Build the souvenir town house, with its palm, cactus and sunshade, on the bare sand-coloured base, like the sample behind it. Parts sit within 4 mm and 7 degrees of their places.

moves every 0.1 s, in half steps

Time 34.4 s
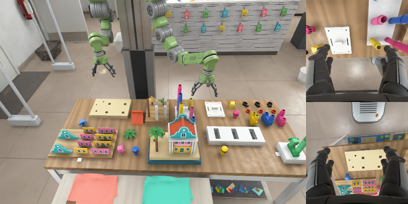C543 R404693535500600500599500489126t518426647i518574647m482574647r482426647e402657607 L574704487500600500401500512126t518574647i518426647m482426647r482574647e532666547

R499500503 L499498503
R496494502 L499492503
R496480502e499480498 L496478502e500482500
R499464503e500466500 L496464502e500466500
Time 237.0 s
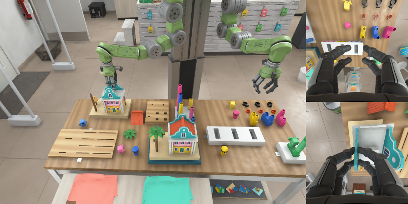C543 R424692503500600506492506401000t518492646i518507646m482508646r482493646e493646530 L641671452500600499600500494028t518522646i518478646m482478647r482522646e625634524

hold
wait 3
Rt500515493i500477486
R504498503
hold
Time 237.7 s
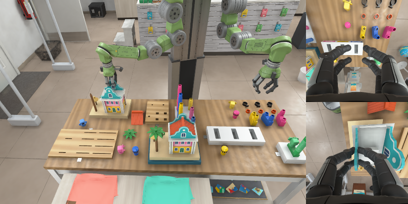C543 R424692503500600506491506401000t518492646i518507646m482508646r482493646e493646530 L641671452500600499600500494028t518522646i518478646m482478647r482522646e625634524

hold
hold
Rt500509496i500487493m500486494r500515493
Rt500501500i500499500m500499500r500502500
R502496504t500499500i500501500m500501500r500499500
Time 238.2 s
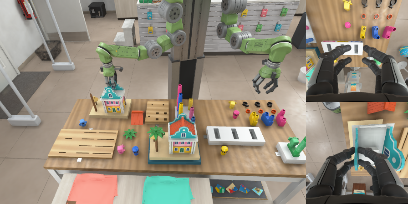C543 R424692503500600506491506401000t518491646i518508646m482508647r482492647e493646530 L641671452500600499600500494028t518522646i518478646m482478647r482522646e625634524

R502494504t500498500i500501500m500501500r500498500
Rt500498499i500501499m500501499r500498499
Rt500498499i500502499m500502499r500498499
Rt500494500i500506500m500507500r500493500
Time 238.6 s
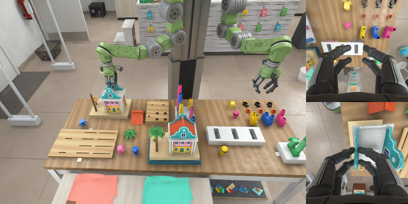C543 R424692503500600506491506401006t518488646i518510646m482511646r482489646e493646530 L641671452500600499600500494028t518522646i518478646m482478647r482522646e625634524

Rm500506500
Ri500505501r500495500
Rt500498500i500504500m500503500r500497500
R501490502t500497500i500505500m500504500r500497500
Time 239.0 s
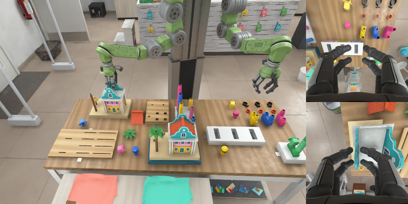C543 R424692503500600506491506401017t518483646i518516646m482517647r482483647e493646530 L641671452500600499600500494028t518522646i518478646m482478647r482522646e625634524

R501482502r500497500
R503470501
R504456503
R502442504
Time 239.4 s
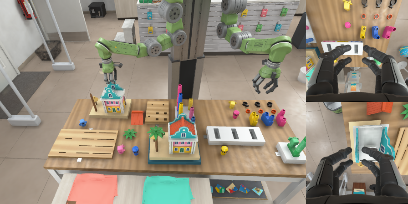C543 R424684503500600506491506401023t518481646i518520646m482520647r482481647e493642530 L641671452500600500600500494028t518522646i518478646m482478647r482522646e625634524

R508438498
R541460475500498500500
R578496451
R594528439497498499500
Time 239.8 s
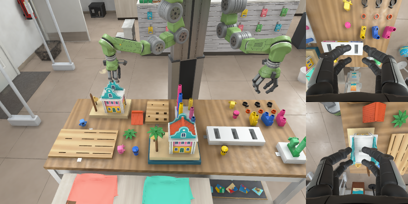C543 R435679495499600506493506400023t518481646i518520646m482520647r482481647e498638529 L641671452500600499600500494028t518522646i518478646m482478647r482522646e625634524

R594552439495498498500
R583576443495498498500
R569592451493496499500
R563598452e531566510 Le500498500
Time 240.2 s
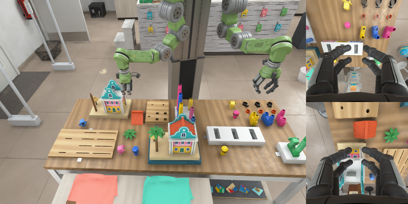C543 R453696483499600502495502400023t518481646i518520646m482520647r482481647e507652531 L641671452500600499600500494028t518522646i518478646m482478647r482522646e625634524

R561598453495498498500
R555600459
R544596467
R526574481497500499500
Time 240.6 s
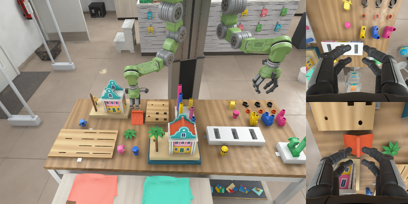C543 R463717474500600502496502400023t518481646i518520646m482520647r482481647e512663532 L641671452500600499600500494028t518522646i518478646m482478647r482522646e625633524

R509542495
R499518503
hold
hold
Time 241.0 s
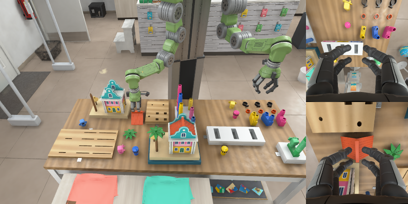C543 R464721474500600501496501400023t518481646i518520646m482520647r482481647e513666533 L641671452500600499600500494028t518522646i518478646m482478647r482522646e625633524

hold
hold
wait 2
R498500501
hold
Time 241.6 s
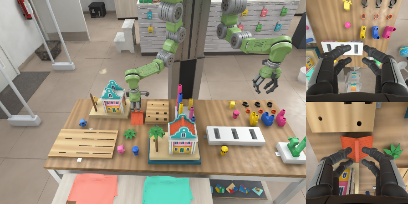C543 R463721474500600500496500400023t518481646i518520646m482520647r482481647e513666533 L641671452500600500600500494028t518522646i518478646m482478647r482522646e625633524

R501498502
hold
hold
R499514503
R499528503497500499500
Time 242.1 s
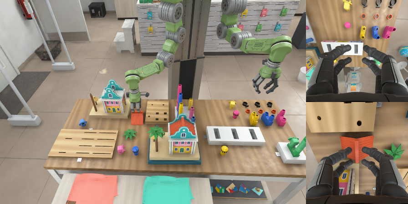C543 R463724474500600500496500400023t518481646i518520646m482520647r482481647e513666533 L641671452500600499600500494028t518522646i518478646m482478647r482522646e625633524

R501532502
R501528502
R501516502
R501504502
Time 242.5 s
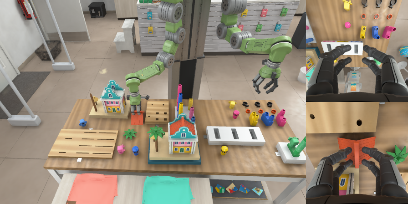C543 R463729474501600499496499400023t518481646i518520646m482520647r482481647e513668533 L641671452500600499600500494028t518522646i518478646m482478647r482522646e625633524

hold
hold
R501502502t500505500i500496500m500495500r500505500
R501504502e500494500
Ri500496500m500495500r500505500
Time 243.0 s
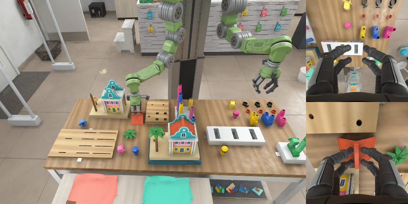C543 R463729474500600499496499400017t518484646i518517646m482517647r482484647e513667533 L641671452500600499600500494028t518522646i518478646m482478647r482522646e625633524

Rt500505500i500496500m500495500r500505500
Ri500496500m500495500r500505500
Rt500504500i500496500
Rt500499500i500496500m500499500r500501500
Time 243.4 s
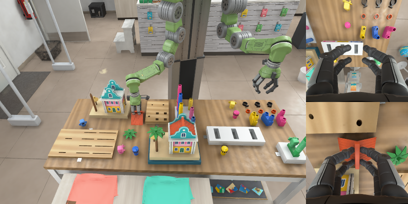C543 R463729474500600499496499400010t518488647i518514647m482513647r482487647e513667533 L641671452500600500600500494028t518522646i518478646m482478647r482522646e625633524

Rt500506498i500492497m500490496r500510496
Rt500512494i500484492m500482491r500518491
Rt500516492i500480489m500477488r500523488
Rt500515493i500481491m500479490
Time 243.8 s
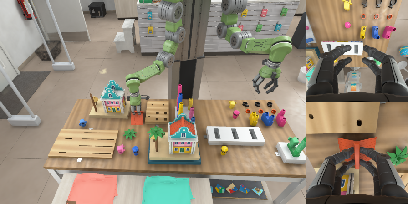C543 R463729474500600499496499400007t518489646i518512646m482511646r482489646e513667533 L641671452500600499600500494028t518522646i518478646m482478647r482522646e625633524

Rt500515493i500480490m500478489r500523489
Ri500479489m500477488r500523488
hold
Rt500515492
R499496503
R499480503
R501456502500498500500
R500416500500494500500
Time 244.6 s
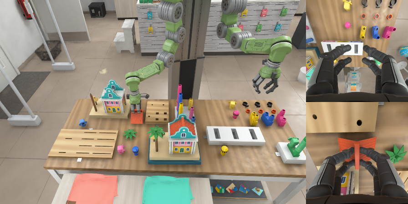C543 R463726474500600499496499400006t519490646i518512645m482511646r482489646e513666533 L641671452500600500600500494028t518522646i518478646m482478647r482522646e625633524

R498382496501490502500
R492376489500482500500
R488384482500472500500
R478388473500458500500
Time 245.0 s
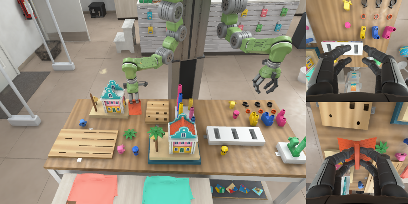C543 R462699471499600499510499401006t519490646i518512645m482511646r482489646e510657529 L641671452500600499600500494028t518522646i518478646m482478647r482522646e625633524

R471392468502446499500
R458398468503434501500
R444404473501424502500
R429414491498426501500
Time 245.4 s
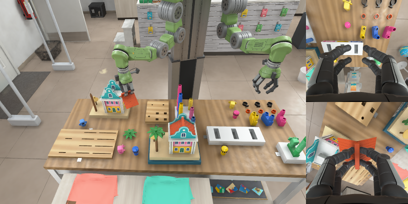C543 R452677464500600500556500417006t519490646i518512645m482511646r482489646e501639519 L641671452500600500600500494028t518522646i518478646m482478647r482522646e625633524

R417428516498434501500e448442476
R414446543501442502500e453458494
R415466565501448502500e459470509
R427492583499450503500e471496523
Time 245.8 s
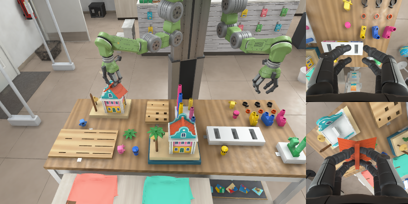C543 R436666469500600499584500446006t519490646i518512645m482511646r482489646e490628518 L641671452500600500600500494028t518522646i518478646m482478647r482522646e625633524

R443518591499448503500e486516533
R464540588501446502500e499532535 Le501498497
R480550580502448504500
R493544554502466504500
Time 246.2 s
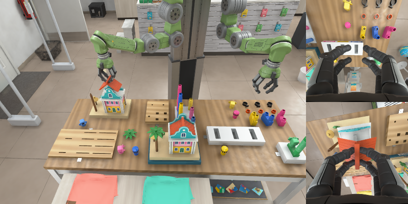C543 R424673490499600499599500487006t519490646i518512645m482511646r482489646e489634525 L641671452500600500600500494028t518522646i518478646m482478647r482522646e625633524

R500526525501484502500
R502512508
hold
hold
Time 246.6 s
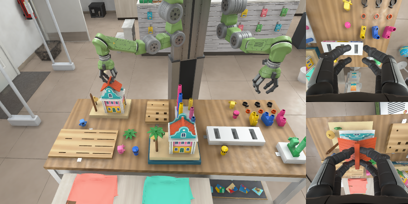C543 R424677493499600499600501494006t519490646i518512645m482511646r482489646e490636527 L641671452500600500600500494028t518522646i518478646m482478647r482522646e625633524

hold
hold
hold
R502496504
R502496504
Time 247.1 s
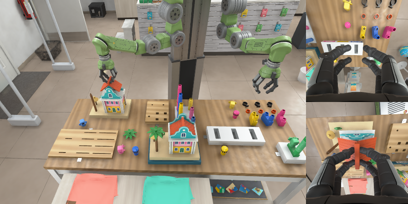C543 R424677493499600499600501494006t519490646i518512645m482511646r482489646e490636527 L641671452500600499600500494028t518522646i518478646m482478647r482522646e625633524

hold
hold
R502500504500498500500
R502502504
R504506503
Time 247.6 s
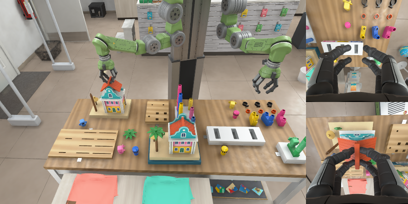C543 R424677493499600499600501495006t519490646i518512645m482511646r482489646e490636527 L641671452500600499600500494028t518522646i518478646m482478647r482522646e625633524

R504508503
R502510504
R502514504
hold
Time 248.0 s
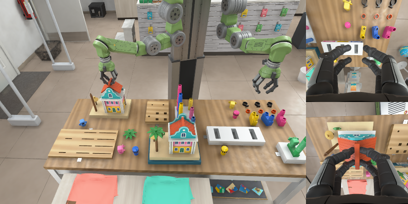C543 R424681493499600499600501495006t519490646i518512645m482511646r482489646e491638527 L641671452500600500600500494028t518522646i518478646m482478647r482522646e625633524

R501500502
R501498502
hold
R502502504
R502522504
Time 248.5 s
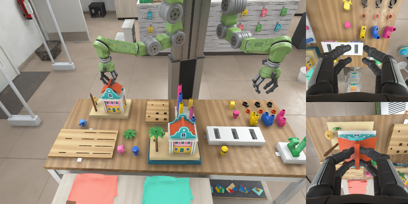C543 R424681493499600499600501495006t519490646i518512645m482511646r482489646e491639527 L641671452500600499600500494028t518522646i518478646m482478647r482522646e625633524

R502542504
R501542502
R501530502
R502514504
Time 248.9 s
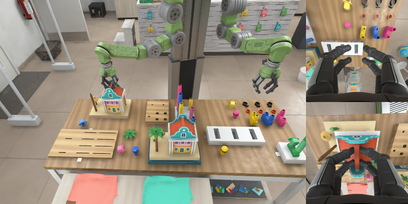C543 R423689493499600499600501495006t519489646i518511645m482511646r482489646e492644528 L641671452500600500600500494028t518522646i518478646m482478647r482522646e625633524

hold
hold
Rt500509497i500488496m500487495r500514494
R504500503t500501500i500499500m500499500r500501500
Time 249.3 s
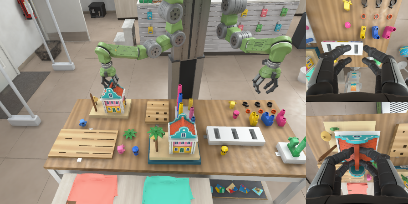C543 R424689493499600499600501495006t519489646i518511645m482511646r482489646e492644528 L641671452500600499600500494028t518522646i518478646m482478647r482522646e625633524

R504498503t500499500i500501500m500501500r500499500
Rt500499500i500501500m500501500r500499500
R502498504t500498499i500502499m500502499r500499499
Ri500502500m500502500r500498500
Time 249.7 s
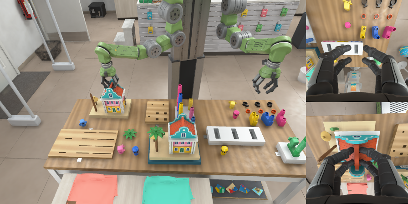C543 R424689493499600499600501495011t519486646i518514645m482513646r482486646e492644528 L641671452500600500600500494028t518522646i518478646m482478647r482522646e625633524

Rt500495499i500506500m500506500r500494499
Rt500495501i500505501r500494500
Rr500496500
hold
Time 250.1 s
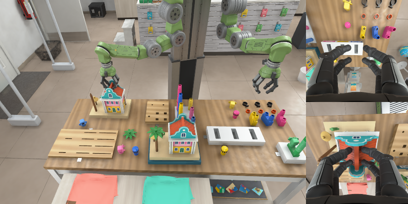C543 R424689494499600499600501495021t519481647i518519646m482519646r482481646e492644528 L641671452500600499600500494028t518522646i518478646m482478647r482522646e625633524

Rt500499500
Rt500499500i500502501m500502501r500499501
R501490502
R501480502t500499500m500501500r500499500
R501468502
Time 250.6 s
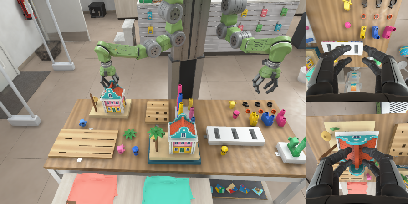C543 R424687493499600499600501495024t519480647i518520647m482520647r482480647e492643528 L641671452500600500600500494028t518522646i518478646m482478647r482522646e625633524

R504458500
R526450477500504500500
R554450445502510499500
R566478421501512497500
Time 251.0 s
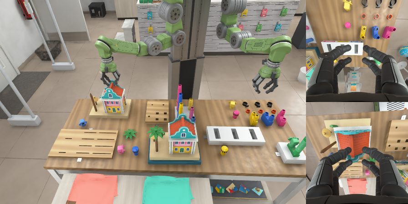C543 R429678487499600500600501491025t519480647i518520647m482520646r482480647e493638526 L641671452500600499600500494028t518522646i518478646m482478647r482522646e625633524

R564514408499512498500
R552544408499510498500
R541562412499508498500
R534572415497508499500
